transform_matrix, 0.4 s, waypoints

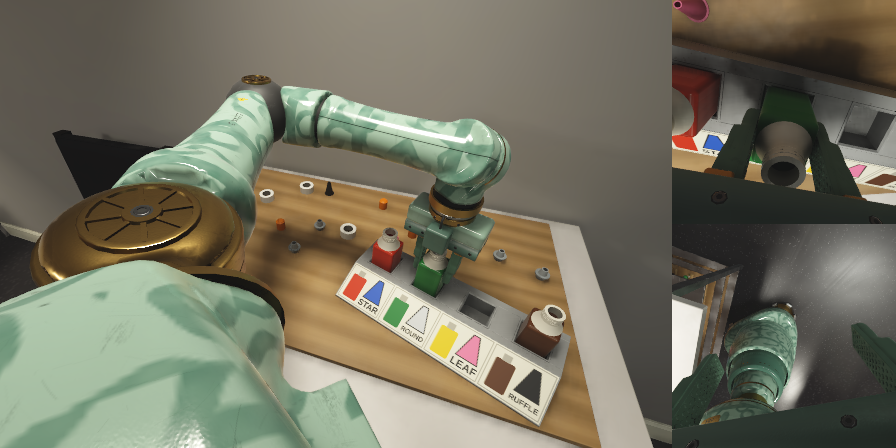R 366 -319 267, 0 1 -100, -22 -98 -1, 110. L 413 311 89, 0 1 -100, 43 -90 -1, 41. Base. Head 63 42. Camera 113 75 497, 33 66 -67, 89 -45 0
right matrix: 0.975 -0.221 -0.002 0.366 -0.221 -0.975 0.007 -0.319 -0.004 -0.006 -1.000 0.267; gripper: 0.110
left matrix: 0.901 0.434 -0.003 0.413 0.434 -0.901 0.006 0.311 0.000 -0.007 -1.000 0.089; gripper: 0.041
base: 0.000 0.000 0.000
head: 1.104 0.732

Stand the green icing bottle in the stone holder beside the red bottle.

left matrix: 0.901 0.434 -0.001 0.413 0.434 -0.901 0.006 0.311 0.002 -0.006 -1.000 0.075; gripper: 0.038
